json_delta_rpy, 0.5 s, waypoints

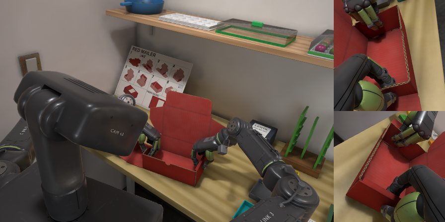R 561 -103 51, 0 0 -100, 11 99 0, 3, tips 14 36 123, 20 53 123, 7 54 122, -10 43 56, -22 42 51. L 544 106 39, -17 -3 -98, -27 96 1, 0, tips 12 -40 123, 23 -49 124, 7 -53 125, -11 -43 56, -22 -42 51. Base. Camera -199 -249 715, 81 31 -50, 39 -92 6

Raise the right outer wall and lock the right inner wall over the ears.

{"right": {"position": {"x": -1.8, "y": -0.4, "z": 0.2}, "grip": 0.00, "thumb": {"thumb_x": 2.6, "thumb_y": 32.5, "thumb_z": -16.5}, "index": {"index_x": -0.3, "index_y": -11.7, "index_z": -5.1}, "middle": {"middle_x": -2.5, "middle_y": -16.0, "middle_z": -9.5}, "ring": {"ring_x": -0.1, "ring_y": 0.1, "ring_z": -0.3}, "little": {"little_x": 0.3, "little_y": 0.0, "little_z": 0.0}}, "left": {"position": {"x": -0.7, "y": -0.5, "z": -1.5}, "rotation": {"roll": 0.2, "pitch": 0.5, "yaw": -0.1}, "thumb": {"thumb_x": 9.6, "thumb_y": -36.0, "thumb_z": -21.0}, "index": {"index_x": -4.7, "index_y": 17.5, "index_z": -10.1}, "middle": {"middle_x": -2.5, "middle_y": 18.4, "middle_z": -11.6}, "ring": {"ring_x": -0.1, "ring_y": -0.1, "ring_z": -0.4}, "little": {"little_x": 0.4, "little_y": -0.2, "little_z": 0.5}}, "base": {"forward": 0.0, "left": -0.1, "turn_left": 0.0}}
